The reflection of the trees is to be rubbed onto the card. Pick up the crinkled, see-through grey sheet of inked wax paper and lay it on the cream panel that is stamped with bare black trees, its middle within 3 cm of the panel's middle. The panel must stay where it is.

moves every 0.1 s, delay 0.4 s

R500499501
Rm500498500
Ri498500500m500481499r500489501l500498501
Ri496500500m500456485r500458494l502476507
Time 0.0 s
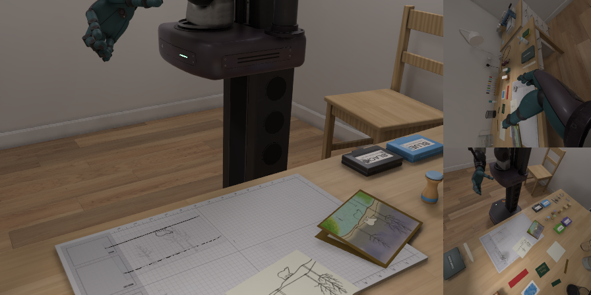C526 R465535438561504421426541446096t515488623i521606624m504606625r487607622l472604602e476441511

Ri495500500m502445462r502437467l506446496
Rm502460456r503450448l507439468
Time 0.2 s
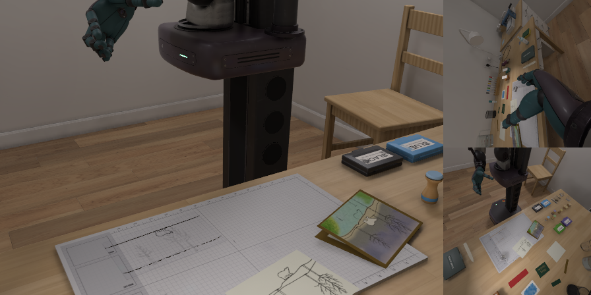C526 R465535438561504421426541446096t515488623i521606624m504606625r487607622l472604602e476441511

Ri498500500l505462455
Rl501489465
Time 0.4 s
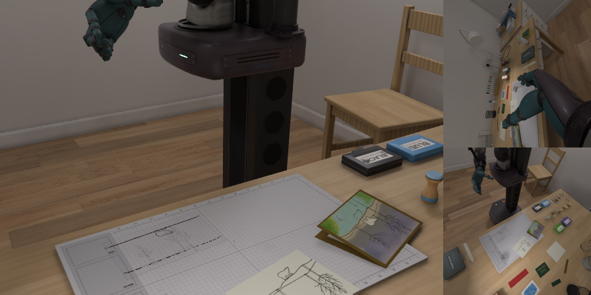C526 R465535438561504421426541446085t515488623i518605624m504572617r487576620l473589608e476441511

Rm500499494l500500486
Rm500500495r500501495l501500495
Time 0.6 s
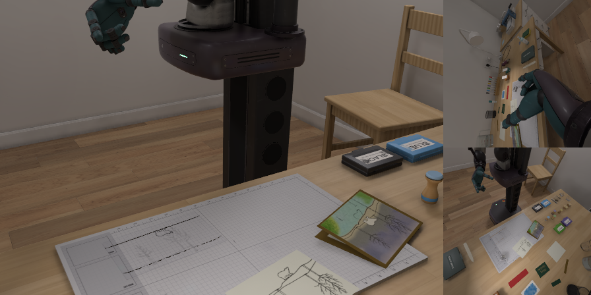C526 R465535438561504421426541446072t515488623i516604624m506545585r490540580l478541586e476441511

R501500498501500501500l501501497
R503500493502499503500r500500498l501500498
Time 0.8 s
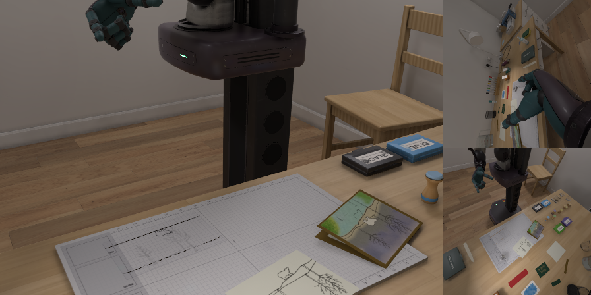C526 R465535438561504421426541446071t515488623i516605624m506544579r490540571l479538566e476441511

R506500482504499506500r500500499l500501499
R509501470507498510500
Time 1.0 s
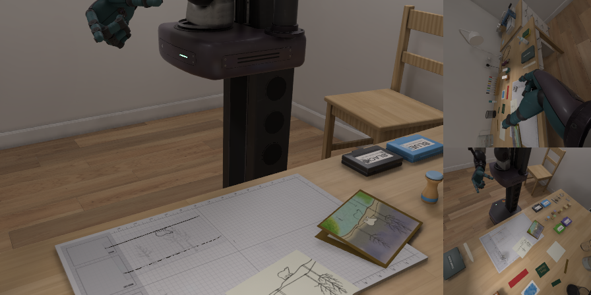C526 R465535438561504421426541446072t515488623i515605624m506543575r490540568l479538562e476441511

R513503460510498514500
R515507454512497516500
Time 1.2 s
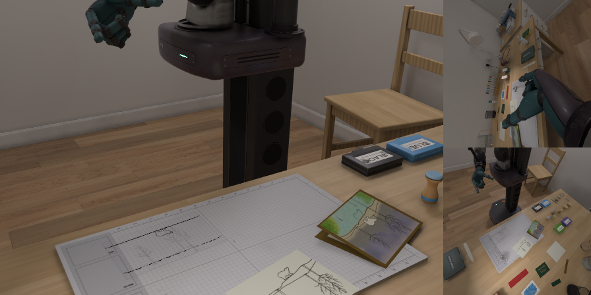C526 R466535436561507421426540446072t515488623i515606624m506544574r490540567l479538560e477441511

R516511452513497517500
R515515452513497517500
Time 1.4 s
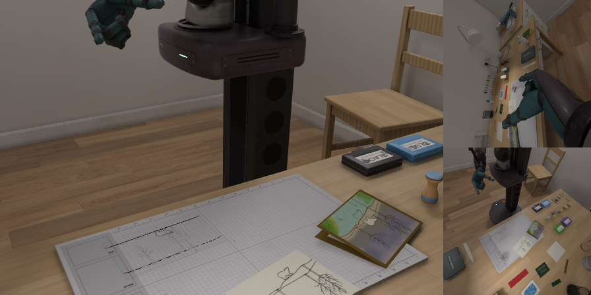C526 R467535432561512422425538447072t515488623i515606624m506544574r490540567l479539560e479440511

R515519454513497517500
R515522455513497517500
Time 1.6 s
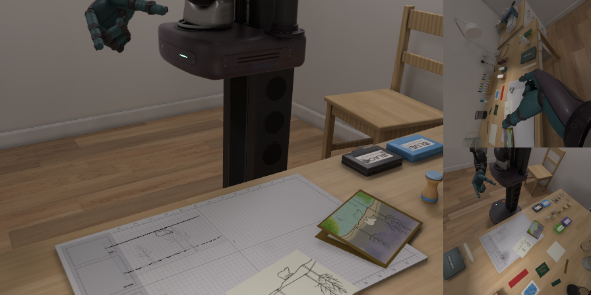C526 R470537424561523424422534448072t515488623i515606624m506544574r490540566l479539560e482440511

R513523462512497516500
R511520471510498513500e513507468
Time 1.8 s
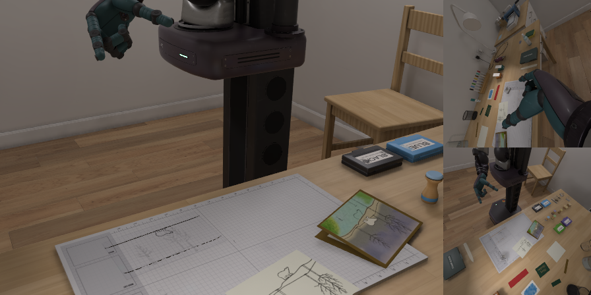C526 R472540415559535428420530449072t515488623i515606624m506544574r490540566l479539560e481440508

R508517479508499510500e524506470
R507515482507499508500e533507471
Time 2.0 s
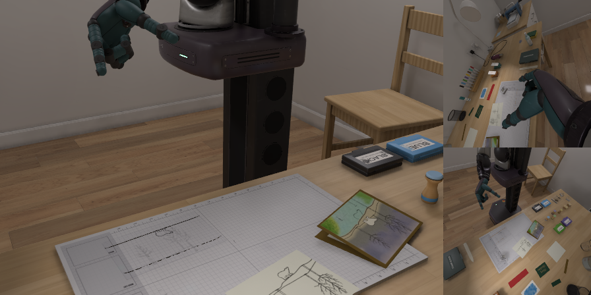C526 R475546405556550434417525450072t515488623i515606624m506544574r490540566l479539560e480441503

R507518481507499509500e539510468
R508523477508498512500e547516463
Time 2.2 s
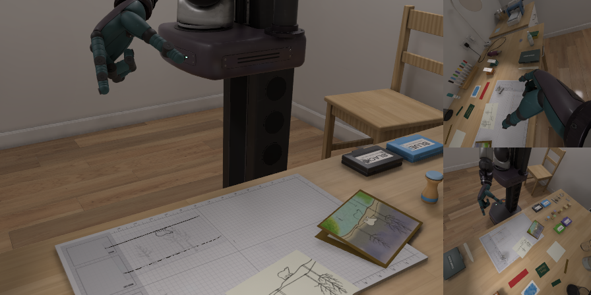C526 R476549401553556437417522450072t515488623i515606624m506544574r490540566l479539560e481443497

R510528474509497514500e553522460
R511534472511497516500e558529457
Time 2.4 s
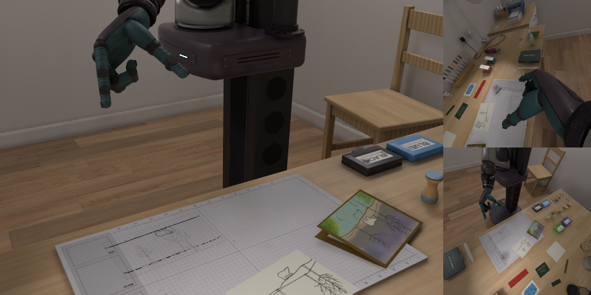C526 R478553396550563441416520450072t515488623i515606624m506544574r490540566l479539560e487444491

R511539472512497517500e561537458
R510543474513497517500e561543460
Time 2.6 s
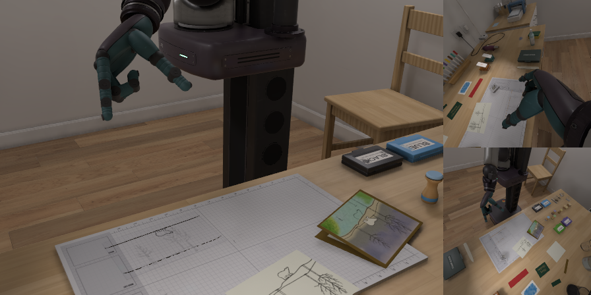C526 R479557393547568444415518450072t515488623i515606624m506544574r490540566l479539560e494446485

R509545477512497517500
R507544481511497516500
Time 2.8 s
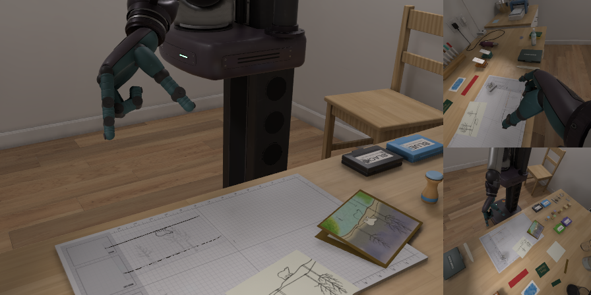C526 R480563388542575449415513449072t515488623i515606624m506544574r490540566l479539560e503451477

R506542485509498514500
R504534490506499509500
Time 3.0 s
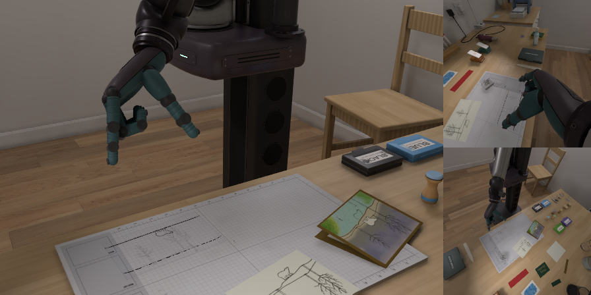C526 R482573383533585459415508448072t515488623i515606624m506544574r490540566l479539560e514458470

R502524495
R501513498
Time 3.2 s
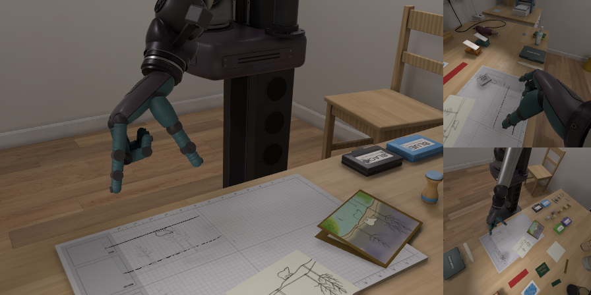C526 R483579380527589464415504447072t515488623i515606624m506544574r490540566l479539560e522466464

hold
hold
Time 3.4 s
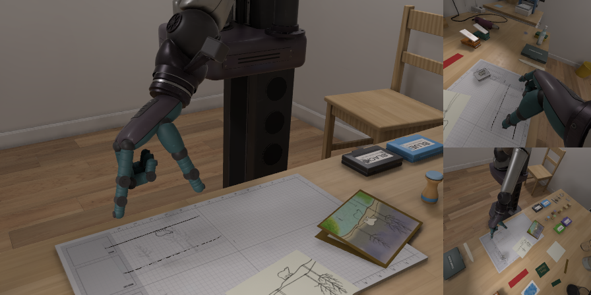C526 R484586378521593469416500446072t515488623i515606624m506544574r490540566l479539560e528473460

hold
hold
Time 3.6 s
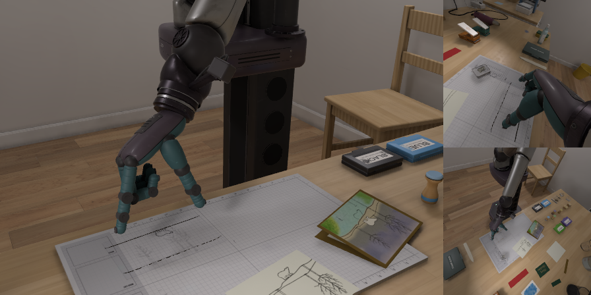C526 R484589377520593469416500446072t515488623i515606624m506544574r490540566l479539560e529476458

hold
R500499502
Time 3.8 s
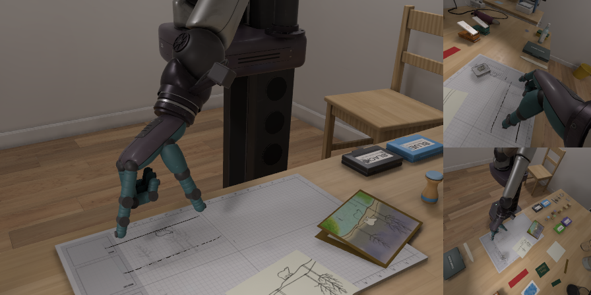C526 R484590377520593469416500446072t515488623i515606624m506544574r490540566l479539560e529477458

R500498502
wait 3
R501503504
R501507507
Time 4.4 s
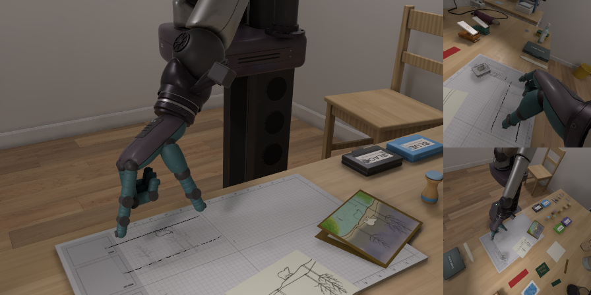C526 R484590377520593469416500446072t515488623i515606624m506544574r490540566l479539560e529477458

R501514508501499500500
R501519507
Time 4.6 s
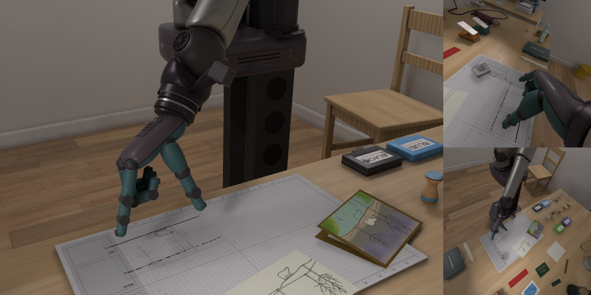C526 R484590377520593469416500446072t515488623i515606624m506544574r490540566l479539560e529477458

R500520505e514523493
R500517503e515522495
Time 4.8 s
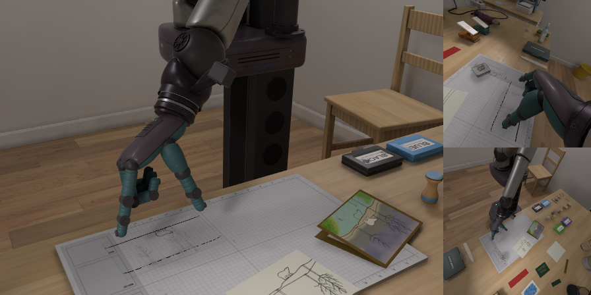C526 R484591378520593469416500446072t515488623i515606624m506544574r490540566l479539560e530477458

R500512502e512517496
R500508501e507511497
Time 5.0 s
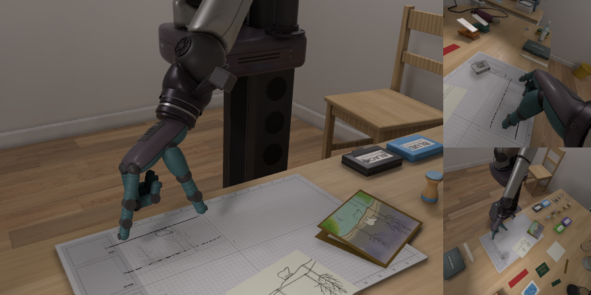C526 R484594379520593470416501446072t515488623i515606624m506544574r490540566l479539560e532480457

Re504507498
hold
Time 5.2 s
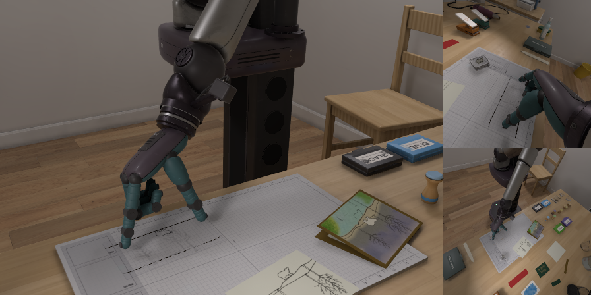C526 R484598380520593470416501446072t515488623i515606624m506544574r490540566l479539560e535484456

hold
Rt500505501i500496501
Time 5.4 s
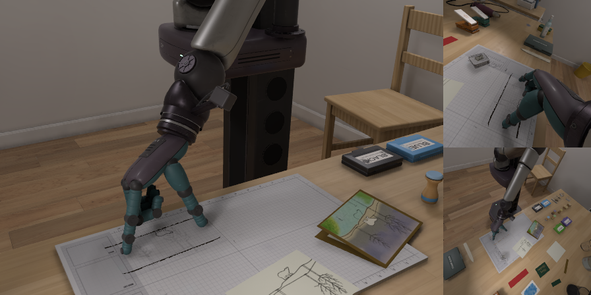C526 R484599380520593470416501446072t515488623i516606624m506544574r490540566l479539560e536486456

hold
hold
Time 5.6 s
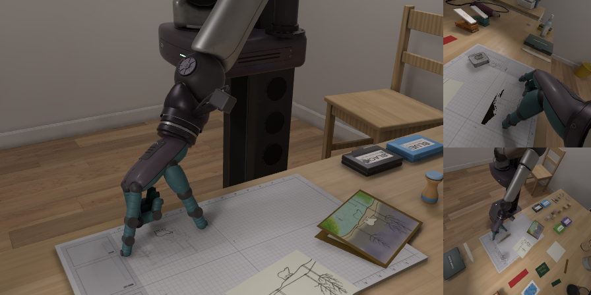C526 R484599380520593470416500446072t515488623i516606624m506544574r490540566l479539560e537487456

Rt499507502i499492502l500500499
Rt499512502i499487503m501500497r500500497l500500498
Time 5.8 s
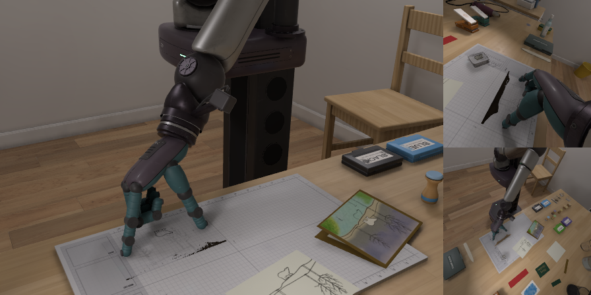C526 R484599380520593470416500446071t515488623i516605624m506544574r490540566l479539560e537487456

Rl501500497
Rt499506501i500493501m500500497r500500497
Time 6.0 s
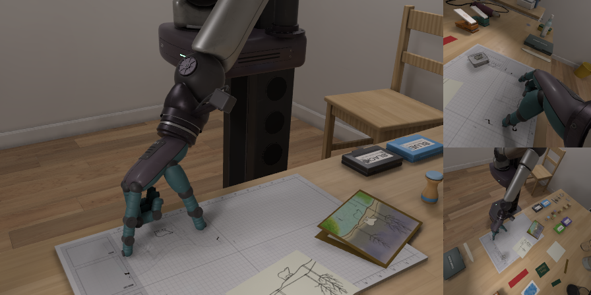C526 R484599380520593470416500446067t516491624i516603624m506544574r490540566l479539560e537487456

Rt499501500i500498500m500500497r500500497l501500497
Rt499499500i500499500m500500497
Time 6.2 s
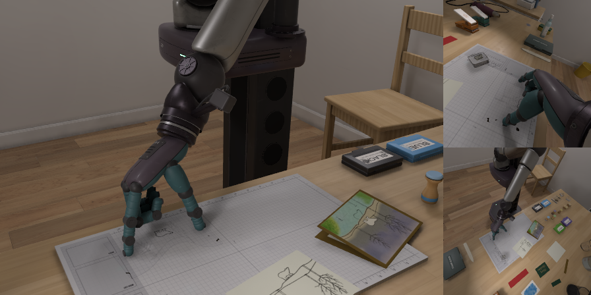C526 R484599380520593470416500446062t516495625i515599625m506544573r490540566l479539559e536487456

Ri499500500r500501498l500501499
Rm500500501r500501500
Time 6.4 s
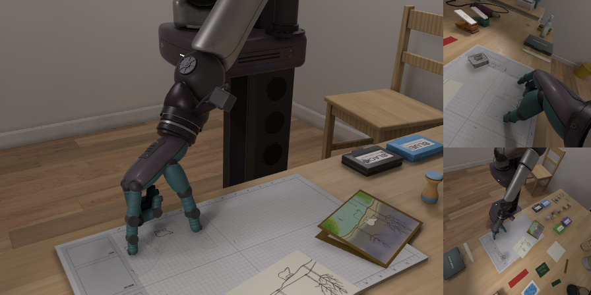C526 R484599380520593470416500446056t517499625i516595626m506544571r490540563l479539557e536487456

Rt498505500i499495500l500500501
Rt499511501i500488501m500500499r499501499l500500499
Rt499516501i500483501m500500497r499500497l500501498
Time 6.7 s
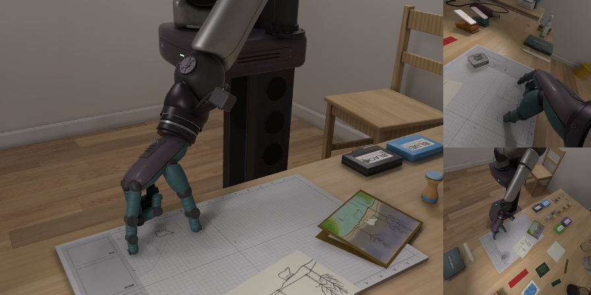C526 R484599380520593470416500446056t517498625i516595626m506544569r490541561l479540555e536487456

Rt499516501i500484501l500500498
Rt498513500i500487500m500500497r500501497l500501498
Rt498509499m500500497l500501498
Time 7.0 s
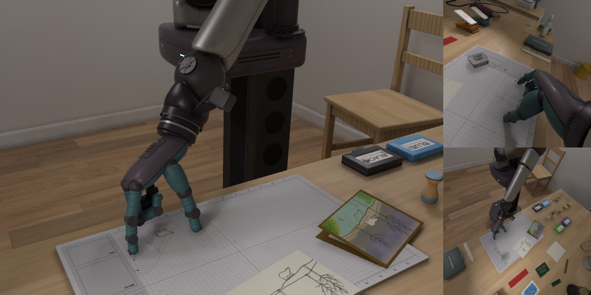C526 R484599380520593470416500446051t517502626i516592626m506544569r490541561l479540555e536487456

R501503501t498508499i500492499r500501498
Rt498509498i500491498m500501498r500501498l500501498
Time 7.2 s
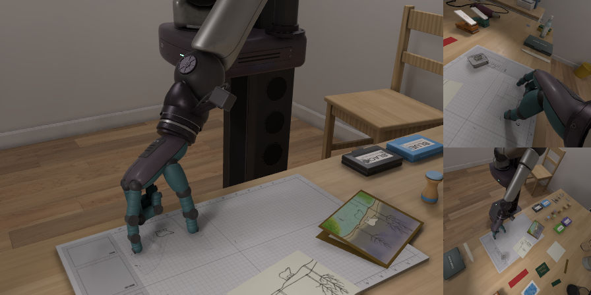C526 R484598380520593470416500446039t518509626i516584627m506544567r490541559l478540554e536486456

Rt498511497i500487497e505506500
Rt499519496i501482496m500501499
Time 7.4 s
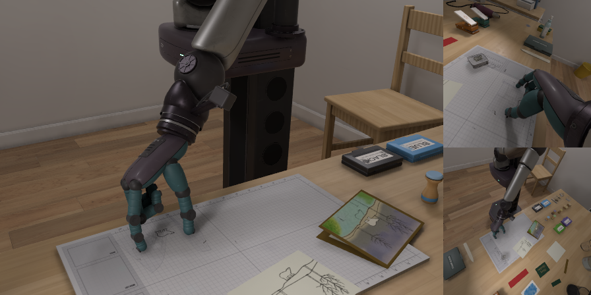C526 R484598380520593470416500446035t518512626i516582627m506544565r490542558l478541553e536486456

R499501501500500501500t499518496i501485497
Rt499515497i501489498
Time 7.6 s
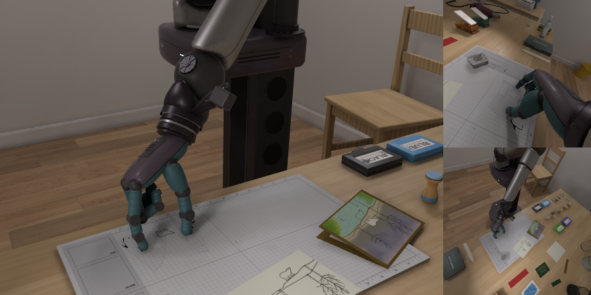C526 R484598380520593470416500446031t517515625i516577626m506544564r490542557l478541552e536486456

Rt499507499
Rt499496502i499504502m500500499
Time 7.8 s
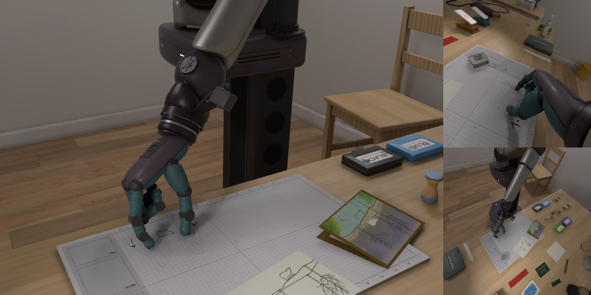C526 R484599380520593470416501446012t517527623i517564623m506545563r490543556l478542551e537487456

Rt499493503i498507503m500500501r500500501l501499501
Rt499495502i498504502m500499503r500499502l501499502
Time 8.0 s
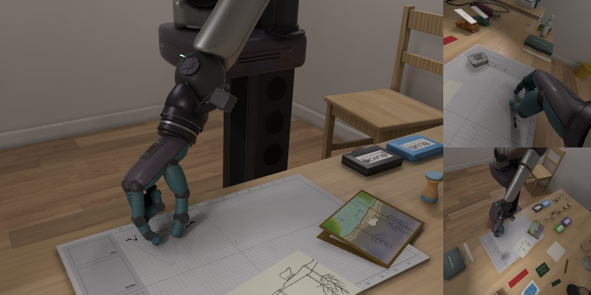C526 R484599380520593470416500446002t516534621i517559622m506545563r490543556l478542551e538488456

Rt499495502i499502501m500499504r500499503l501499503
Ri499502501m500499505r500499505l501499504
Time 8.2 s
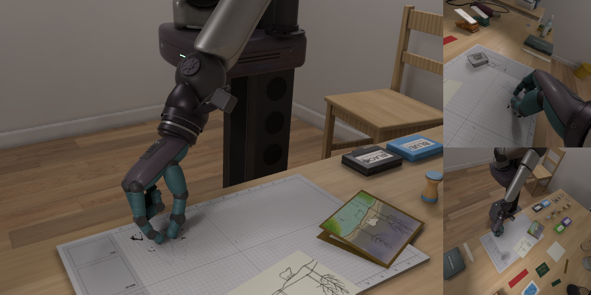C526 R484599380519593470416500446003t516535622i517560623m506545563r490543556l478542551e538488456

Rm500500506r500499505l500499504
R500499501i500501501m500500505r500499504l500499504
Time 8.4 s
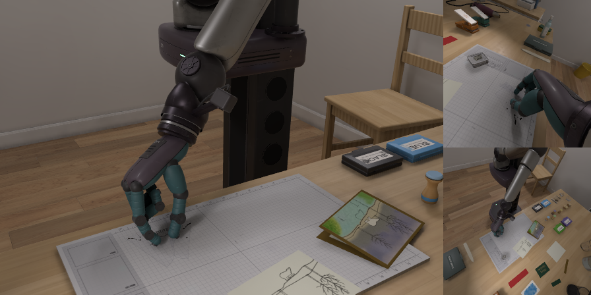C526 R484599380519593470416500446006t516532623i516562624m506544564r490542557l478541552e538488456

R500495501t499498500m500500504r500499503
R500487501i500499500
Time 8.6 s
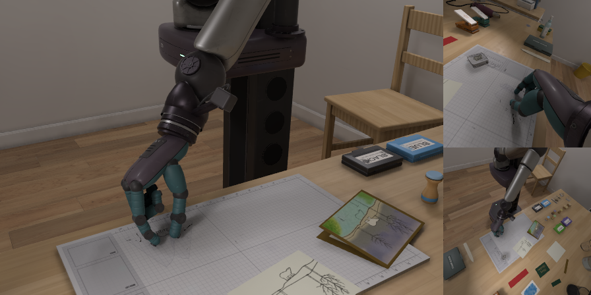C526 R484598380519593470416500446007t516532624i515563625m507543568r490541561l479540555e538487456

R501475500t500501500
R503464500r500500501l500500501
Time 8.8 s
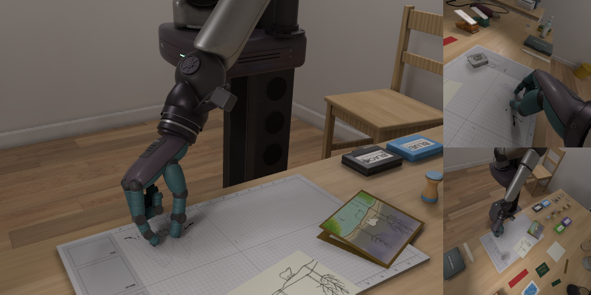C526 R484598380519593470416500446007t516531624i515563625m507543570r490541563l478540557e538487456

R504458499m500500501
R505456498
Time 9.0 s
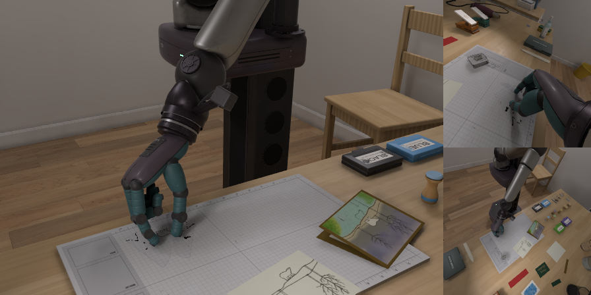C526 R484597380519593470416500446009t515529624i515564626m507543572r490540564l478539558e537486457

R506458497
R506464497
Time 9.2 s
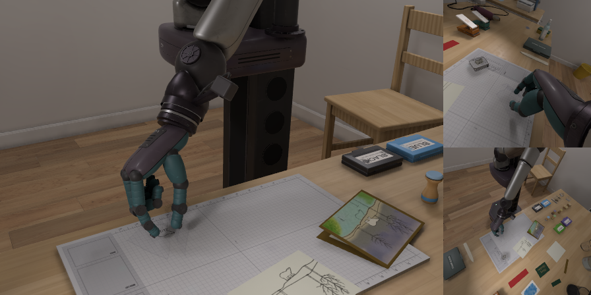C526 R485591379519593470416500446008t515530624i515563625m507543572r490540564l478539558e534479459

R505473498
R503483499
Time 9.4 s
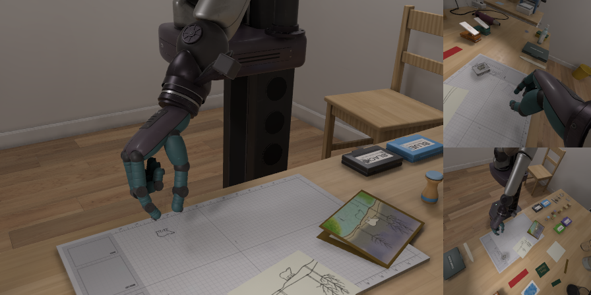C526 R486582379519593470416500446007t515531624i515563625m507543573r490540565l478539559e529471463

hold
hold
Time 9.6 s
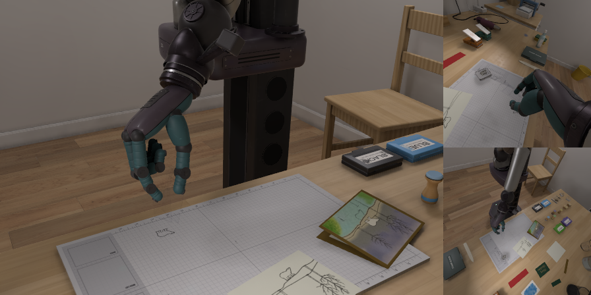C526 R487577378519593470416500446007t515531624i515563625m507543573r490540565l478539559e523465466

R500499501
hold
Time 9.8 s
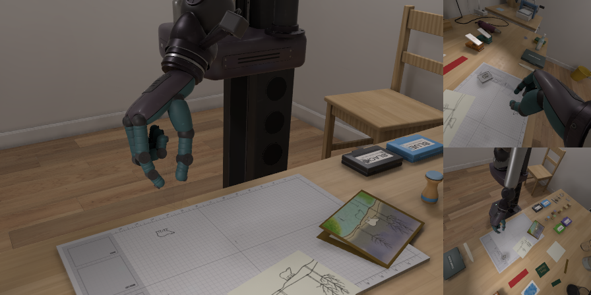C526 R487573378519593470416500446007t515531624i515563625m507543573r490540565l478539559e520462468

hold
R506499498500499500500e503502499
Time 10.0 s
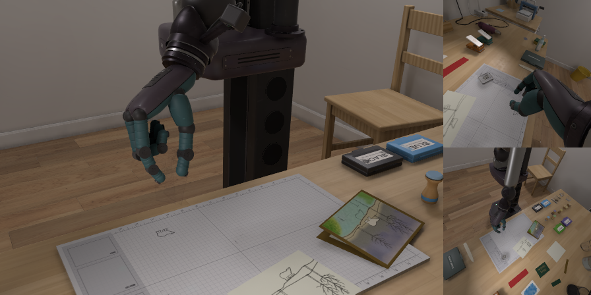C526 R487572378519593470416500446007t515531624i515563625m507543573r490540565l478539559e519461468

R513498494500497500500
R525497487500495500500
R536496481501493501500
R546495476501491501500
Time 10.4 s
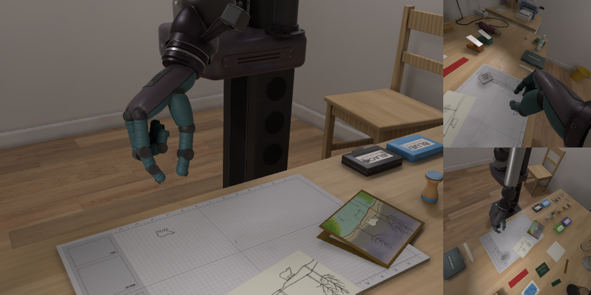C526 R488572378519593470416500445007t515531624i515563625m507543573r490540565l478539559e519461468

R551495473501490501500e497508490
R553497471501489501500e499511487
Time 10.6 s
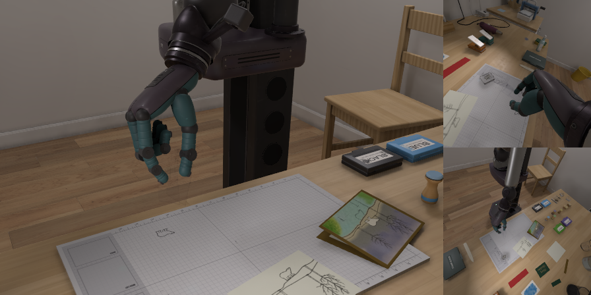C526 R490572376520593471417500444007t515531624i515563625m507543573r490540565l478539559e519461468

R554500471501489501500e501515484
R552507472502489501500e503521480
